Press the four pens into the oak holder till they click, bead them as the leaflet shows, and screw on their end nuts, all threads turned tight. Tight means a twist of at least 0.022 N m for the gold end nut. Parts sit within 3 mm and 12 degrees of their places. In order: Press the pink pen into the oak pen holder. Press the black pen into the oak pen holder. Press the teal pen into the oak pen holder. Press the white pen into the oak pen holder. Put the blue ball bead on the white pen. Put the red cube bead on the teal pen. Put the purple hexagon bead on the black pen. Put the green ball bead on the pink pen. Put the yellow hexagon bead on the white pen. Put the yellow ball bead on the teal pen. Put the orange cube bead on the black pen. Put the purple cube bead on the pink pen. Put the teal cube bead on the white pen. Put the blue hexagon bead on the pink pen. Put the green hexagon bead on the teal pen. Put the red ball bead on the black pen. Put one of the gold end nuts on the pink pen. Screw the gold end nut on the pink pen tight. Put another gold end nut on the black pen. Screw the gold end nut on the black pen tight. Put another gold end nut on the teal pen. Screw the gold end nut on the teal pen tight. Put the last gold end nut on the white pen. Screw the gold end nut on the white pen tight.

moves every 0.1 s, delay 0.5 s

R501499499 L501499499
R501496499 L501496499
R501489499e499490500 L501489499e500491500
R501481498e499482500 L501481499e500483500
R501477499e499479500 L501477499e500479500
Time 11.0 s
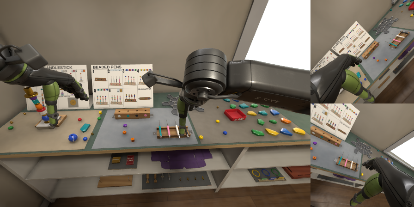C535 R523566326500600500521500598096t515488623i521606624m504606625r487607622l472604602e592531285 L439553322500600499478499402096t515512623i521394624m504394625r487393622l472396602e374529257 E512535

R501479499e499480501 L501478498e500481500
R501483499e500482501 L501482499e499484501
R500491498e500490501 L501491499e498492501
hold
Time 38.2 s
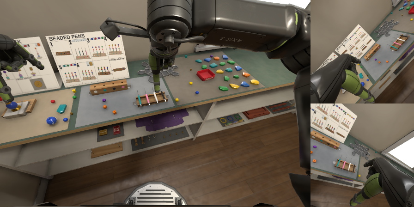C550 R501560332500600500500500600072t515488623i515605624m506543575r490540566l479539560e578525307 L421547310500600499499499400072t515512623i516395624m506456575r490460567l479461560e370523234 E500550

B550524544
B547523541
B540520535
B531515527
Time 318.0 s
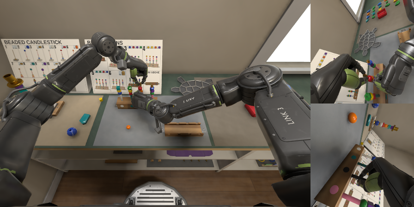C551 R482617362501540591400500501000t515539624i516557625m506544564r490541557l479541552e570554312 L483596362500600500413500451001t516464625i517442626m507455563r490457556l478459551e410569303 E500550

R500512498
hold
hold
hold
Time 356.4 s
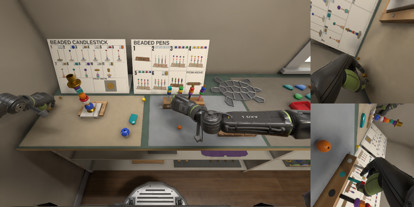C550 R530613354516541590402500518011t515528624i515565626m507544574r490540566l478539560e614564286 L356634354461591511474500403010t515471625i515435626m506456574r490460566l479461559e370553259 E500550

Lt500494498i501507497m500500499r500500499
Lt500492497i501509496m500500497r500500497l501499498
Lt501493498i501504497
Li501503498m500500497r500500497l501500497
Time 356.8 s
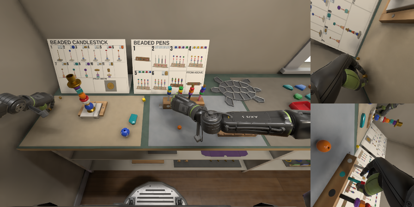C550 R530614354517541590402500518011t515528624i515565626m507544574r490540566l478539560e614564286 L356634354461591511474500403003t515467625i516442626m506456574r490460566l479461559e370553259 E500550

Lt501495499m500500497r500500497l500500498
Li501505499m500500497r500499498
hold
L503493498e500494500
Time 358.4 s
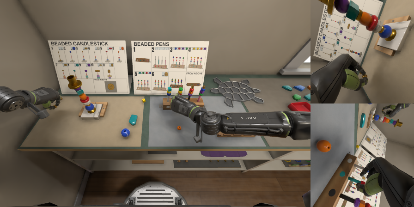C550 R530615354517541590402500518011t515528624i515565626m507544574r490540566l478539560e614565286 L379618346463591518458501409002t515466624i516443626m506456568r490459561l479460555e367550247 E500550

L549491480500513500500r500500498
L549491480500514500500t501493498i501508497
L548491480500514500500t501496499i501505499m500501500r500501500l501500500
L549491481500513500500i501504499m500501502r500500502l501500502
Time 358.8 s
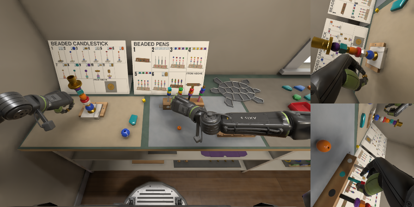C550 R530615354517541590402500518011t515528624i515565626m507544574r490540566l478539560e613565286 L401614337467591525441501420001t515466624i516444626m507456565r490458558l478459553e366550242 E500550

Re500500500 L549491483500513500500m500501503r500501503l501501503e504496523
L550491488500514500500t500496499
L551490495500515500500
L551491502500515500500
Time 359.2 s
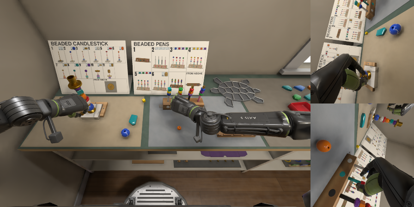C550 R530615354517541590402500518011t515528624i515565626m507544574r490540566l478539560e613565286 L422611329472591532425501434001t515466624i516444625m507455564r490458556l478459551e366550244 E500550

L549491510500514500500
L548490516500514500500e524491549
L547490519501513500500e528489547
L546491521501513500500
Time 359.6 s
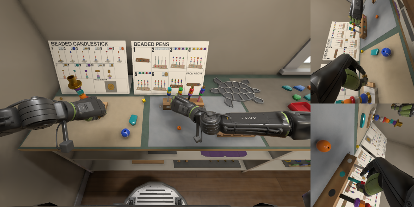C550 R530615354517541590402500518011t515528624i515565626m507544574r490540566l478539560e613566286 L444607323480591537413501451001t516466624i516443626m507456567r490459559l479460554e368549254 E500550

L546491522501514500500
L546491522500514500500
L546490522500513500500t501494499i501506498
L545490521501513499500i501507497e539491529
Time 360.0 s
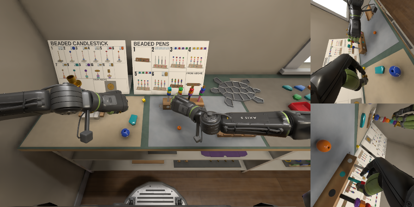C550 R530615354516541590402500518011t515528624i515565626m507544574r490540566l478539560e613565286 L466603328488591541404500471002t516466624i516443626m507456567r490459560l479460554e377546275 E500550

L545491521501513499500t501492498i501508497m500500499r500499499l500499499
L545491522501513500500i501508497m500500498r500499498l500499498
L546491522501514500500t501491497m500500497
L545491521501514500500r500499498l500499498
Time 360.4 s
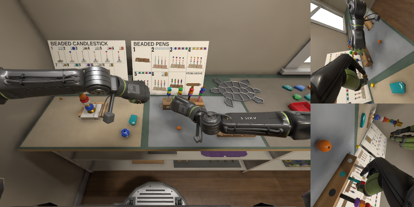C550 R530615354517541590402500518011t515528624i515565626m507544574r490540566l478539560e613565285 L487600338496591542400500491002t516466624i516443626m507456567r490459560l479460554e392543293 E500550

L545491522501514500500m500499498r500499498
L541493520501513500500
L535499517501511499500
L523504512501507499500e531511505
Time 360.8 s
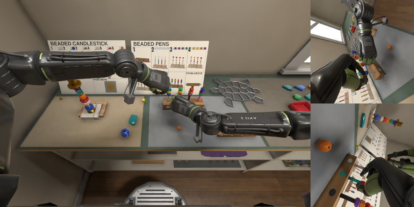C550 R530615354517541590402500518011t515528624i515565626m507544574r490540566l478539560e613565285 L508596349505590543401500511001t516466624i517444625m507456566r490458558l478459553e409540305 E500550

L509507505e516505502
L500505500t501493498i501507498
L497503498t500496499i500505499m500501501r500501501l501501501
L498499499i500504499m500501502r500501502l501501502
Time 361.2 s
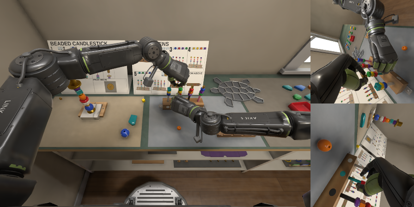C550 R530615353516541590402500518011t515528624i515565626m507544574r490540566l478539560e613565285 L527594358513590541405500531001t516466624i516444625m507455563r490457556l478458551e430545313 E500550

L499499499500500500500m500501503r500501503
Lm500500503l500501502
hold
hold
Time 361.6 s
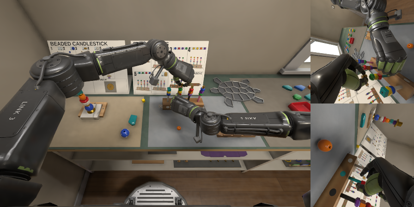C550 R530615353516541590402500518011t515528624i515565626m507544574r490540566l478539560e613566285 L532597360515590541406500535001t516466624i516443626m507455563r490457556l478458551e438548314 E500550

R498499499 L497499499
hold
R498499499
hold
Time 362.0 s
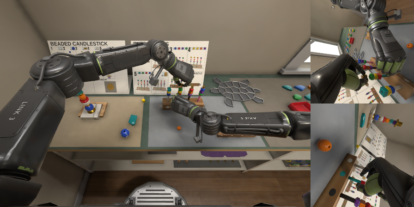C550 R530615353516541590402500518011t515528624i515565626m507544574r490540566l478539560e613565285 L532597360515590541406500535001t516466624i516443626m507456566r490458559l478460554e438548314 E500550

hold
R499500502 L498498498
R500501506
R500502509 L498499499
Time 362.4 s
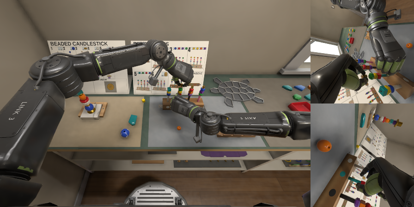C550 R529615354516541590402500518011t515528624i515565626m507544574r490540566l478539560e613566285 L531597360515590541406500535002t516466624i516443626m507456567r490458559l478460554e437549314 E500550

R501504511
R501504510
R501503508
R501502506
R500501503
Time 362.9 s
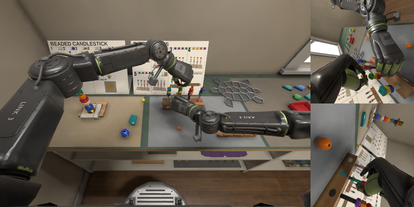C550 R530616356517541590402500518011t515528624i515565626m507544574r490540566l478539560e612566286 L531597360515590541406500535002t516466624i516443626m507456567r490458559l478460554e437548314 E500550

R499500501
hold
hold
hold
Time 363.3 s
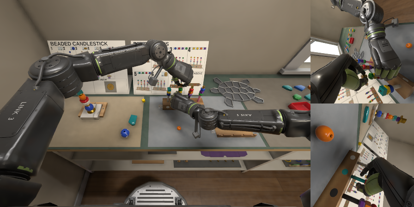C550 R530618360517541590402500518011t515528624i515565626m507544574r490540566l478539560e611567287 L531597360515590541406500535002t516466624i516443626m507456567r490458559l478460554e437549314 E500550

Rt500504500i500495500
hold
Rt500504500i500494500
Rt500504500i501494500
Ri501494500
Rt500504500i501494500
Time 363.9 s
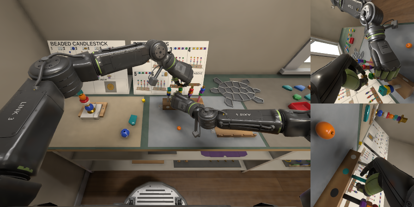C550 R531619361516541590402500518011t515528624i515565626m507544574r490540566l478539560e611567287 L531597360515590541406500535002t516466624i516443626m507456567r490458559l478460554e437549314 E500550

Rt500504500i500499499
Rt500501500i500496499
Rt501511496i502485494m500499499r500500499l501500498 Lt499496499i501505498m500500501r500501501l501500501
Rt503522491i505474489m500500497r500500497l501500497
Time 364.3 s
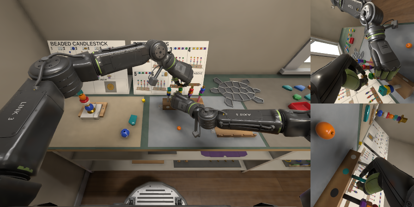C550 R531619361516541590402500518003t515533624i516558626m507544574r490540566l478539560e611567287 L531597360515590541406500535002t516466624i516443626m507456567r490458559l478460554e437549314 E500550

Rt504529486i507468483
Rm500500497r500500497l501500497
Rm500500497r500500497
Rt503528487m500500497l501500498
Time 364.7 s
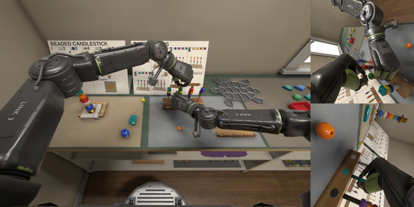C550 R530619361516541590402500518001t515535625i516557626m507544574r490540566l478539560e611567287 L531597360515590541406500535002t516466624i516443626m507456567r490458559l478460554e437549314 E500550

Rm500500497r500500497l500500498
hold
Rm500500497r500500497l500500498
R499497499
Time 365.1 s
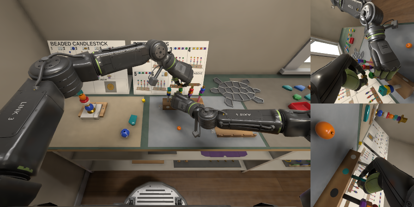C550 R531618361516541590402500518000t516537624i516555626m507544570r490540562l479539556e611567287 L531597360515590541406500535002t514466624i516444625m507456568r490459560l479460555e437549314 E500550

R500495499
R500496499m500500497r499501499l500501499
R499500499
R499503499
R500505499m500501499r500501499l500501499
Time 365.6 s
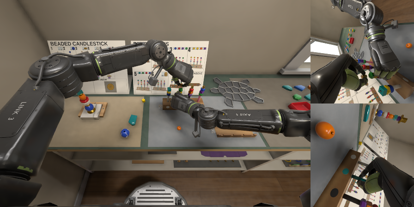C550 R531618361516541590402499518000t515537624i516555626m507544567r491540559l479539554e611567287 L531597360515590541406500535002t514466624i516444625m507456568r490459560l479460555e437548314 E500550

R500506498 Lt501495499i500504499
R499508498
R500510499r500502499l500501499
R501511499
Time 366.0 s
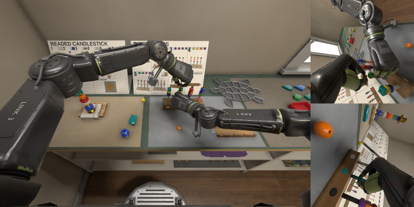C550 R531618361516541590402499518000t515537624i516555626m507544563r490540558l479540552e611567287 L531597360515590541406500535002t514466624i516444625m507456568r490459560l479460555e437548314 E500550

R501513498
R500513498
hold
hold
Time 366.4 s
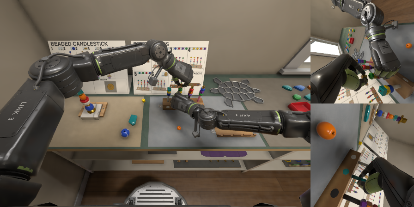C550 R530619361516540590402499518000t514537623i516555626m507545562r490541557l478541552e611568287 L531597360515590541406500535002t515466624i516443626m507456568r490459560l479460555e437549314 E500550

hold
R500508498
R500507498
R500507498
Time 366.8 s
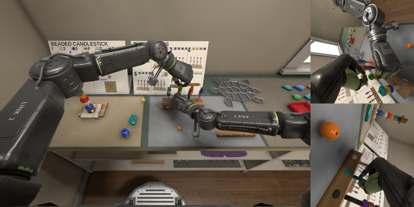C550 R530620362516539591402499518000t511537623i516555626m507545562r490543556l478542551e610570287 L531597361515590541406500535001t515466624i516443626m507456568r490459560l479460555e437549315 E500550

hold
hold
R500507498 L498500499
R500506498 L498502499
R500505498 L498503500
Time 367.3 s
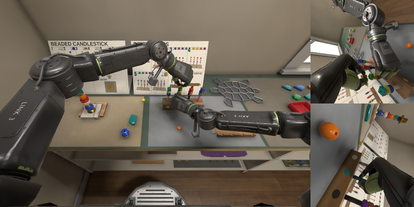C550 R530620362516540590402499518000t511537623i516555626m507545562r490543556l478542551e610569287 L531597361515590541406500535001t515466624i516443626m507456568r490459560l479460555e437549314 E500550

R500505498 L498502500
R500505498
L499500499
R500504498
L499499499
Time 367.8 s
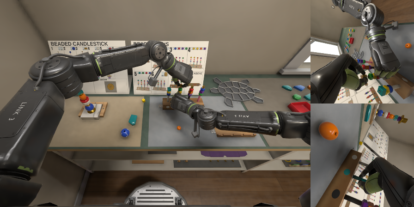C550 R530620362516540590402499518000t512537623i516555626m507545562r490543556l478542551e611569287 L531598360515590541406500535001t515466624i516443626m507456568r490459560l479460555e437549314 E500550

hold
L499499499
L500501499
L500503499
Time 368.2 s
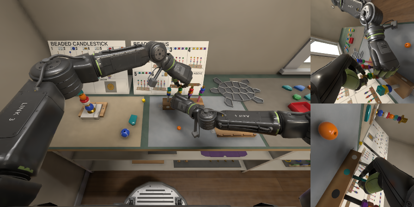C550 R531619362516540590402499518000t512537623i516555626m507545562r490543556l478542551e611569287 L531599360515590541406500535001t515466624i516443626m507456568r490459560l479460555e437550314 E500550

L499504499
Rt505527487i506469483 L498503499500504500500
L498502499500512500500
L499499499500500500500
L500498499500493500500t502495498i501506498
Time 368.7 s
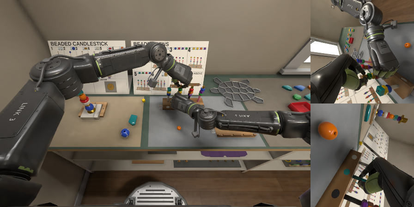C550 R531619361516540590402499518000t512537623i516555626m507545562r490543556l478542551e611569287 L531599360515590541406500535001t515466624i516443626m507456568r490459560l479460555e437550314 E500550

L499499499
hold
hold
hold
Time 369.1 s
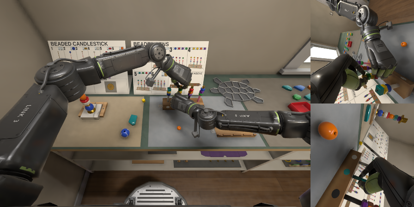C550 R531619362516540590402499518000t512537623i516555626m507545562r490543556l478542551e611569287 L531600360519590540409500542001t515466624i516443626m507456568r490459560l479460555e438553314 E500550

L498499499500508500500t501496499i501505499m500500499r500499499l500500499
L497499500500516500500
L497499500500519500500
L498499500500518500500
L499499500500511500500
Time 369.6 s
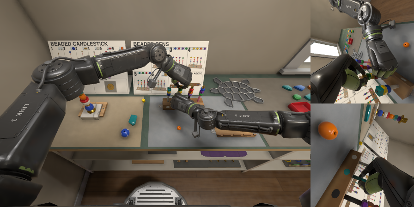C550 R530619361516540590402499518000t512537623i516555626m507545562r490543556l478542551e611569287 L531600360516590541407500537001t515466624i516443625m507456568r490459560l479460555e437551314 E500550

hold
hold
hold
hold
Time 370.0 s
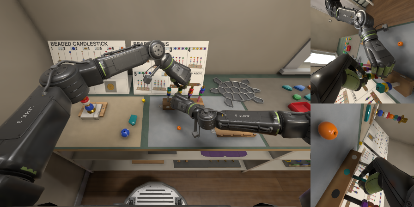C550 R530619361516540590402499518000t512537623i516555626m507545562r490543556l478542551e611569287 L530600360524590537416500554001t516466624i516443626m507456567r490458560l479460554e440555314 E500550

Rt504527488
L499500500
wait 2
Lt500497500i500504499m500500501r500500501l500500501
Lt500499500i500501500r500500501l500500501
Lt500501500i500499500m500500499r500500499l500500499
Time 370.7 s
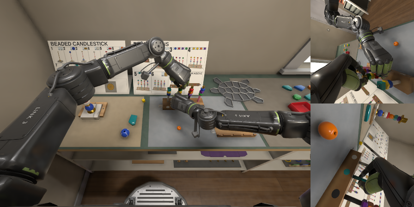C550 R531619361516540590402499518000t512537623i516555626m507545562r490543556l478542551e611569287 L531600360527590535421500562001t516466624i516443626m507456567r490458560l479460554e443556314 E500550

R500505498 Lt500503500i500497500m500500499r500500499l500500499
Lt500505500i500495500
Lt500506500i499492499m500501503r500500502l500500502
Lt499502500i499495499m500502504
Lm500501504
L499499499500499500500m500501503r499500502l500500502
L499499499499494499500i500501500m499500502
L499498499498489498500m499500502r500500502l500500502e490497500
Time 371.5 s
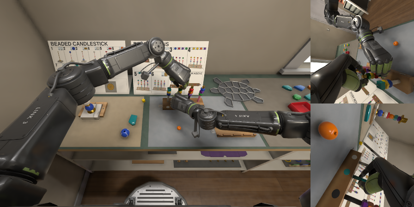C550 R531620362516540590402499518000t512537623i516555626m507545562r490543556l478542551e611569287 L530600361527590535421500562007t516469624i516439626m507456567r490458559l478460554e443556314 E500550

L499499499497485497500r500500502
L500499499497482497500m500499502r500500502l500500502
L500499499497482497500l501500501
L500498500497482496500r500501501
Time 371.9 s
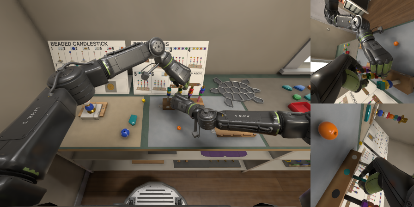C550 R531620362516540590402499518000t512537623i516555626m507545562r490543556l478542551e611569287 L531600360527590535420500560009t515471624i515435625m507457572r490458562l478460556e443556314 E500550

L500499500497481496500r500501501l501501501e490488499
L500499499497481497500
L500499499497482497500r500501501
L500500500497482497500
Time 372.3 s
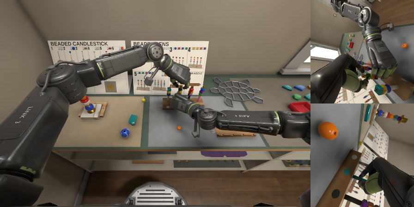C550 R531619362516540590402499518000t512537623i516555626m507545562r490543556l478542551e611569287 L531600360521591537408506539009t515471624i515436625m506457573r490458564l478460558e438555314 E500550

L500499500497481497500
L500498499497481497500e503481499
L500498500497481496500
L500499500497481497500
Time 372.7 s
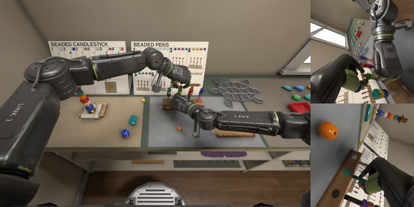C550 R531620362516540590402499518000t512537623i516555626m507545562r490543556l478542551e611569287 L531601361515591538401512512009t515471624i515436625m506457574r490459565l479461560e434550314 E500550

L500499500497481497500
L500498500497481496500
L500499500497481496500
L500499500497481497500
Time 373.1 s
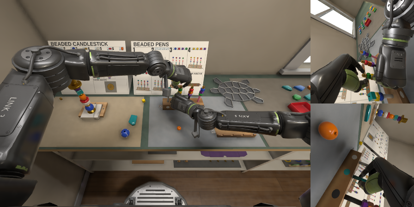C550 R531620362516540590402499518000t512537623i516555626m507545562r490543556l478542551e611569287 L531600361509592537403516484009t515471624i515436625m506457574r490460566l479461560e434542313 E500550

L499499500497482497500e509502501
L500499500497482496500
L500499500497481497500
L499499500497481497500
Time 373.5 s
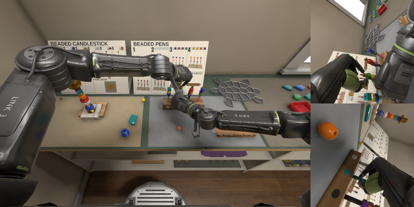C550 R531619362516540590402499518000t512537623i516555626m507545562r490543556l478542551e611569287 L531600361503594534412519456009t515471624i515436625m506457574r490460566l479461560e435542314 E500550

L500499500497482497500
L500499501497482497500
L500499500497482497500
L499499500497482497500e517500500
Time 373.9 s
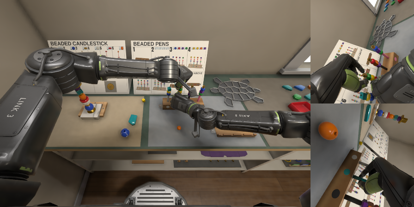C550 R531619362516540590402499518000t512537623i516555626m507545562r490543556l478542551e611569287 L531600361499596529429520433009t515471624i515436625m506457574r490460566l479461560e439544314 E500550

L499498500497482497500
L499499500497482497500e515506499
L499500499497482497500e516513500
L499499500497482497500
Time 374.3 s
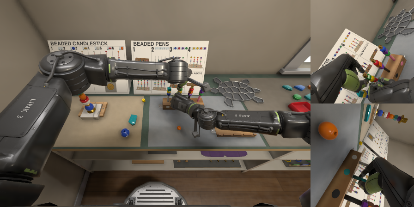C550 R531619362516540590402499518000t512537623i516555626m507545562r490543556l478542551e611569287 L531600361495597524452519414009t515471624i515436625m506457574r490460566l479461560e445545314 E500550

L500498500497482497500
L499499500497482497500
L499499500497481497500
Rt503527489i506468483 L499499501497481497500
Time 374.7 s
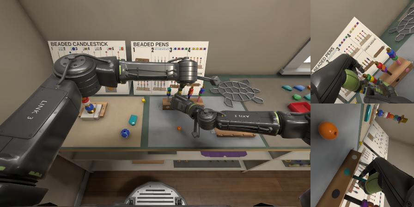C550 R530620362516540590402499518000t512537623i516555626m507545562r490543556l478542551e610569287 L531600361494598517478516404009t515471624i515436625m506457574r490460566l479461560e451547314 E500550

L499499500497482497500
L499499500497482497500
L499499500497482497500e520495495
L499499500497483497500
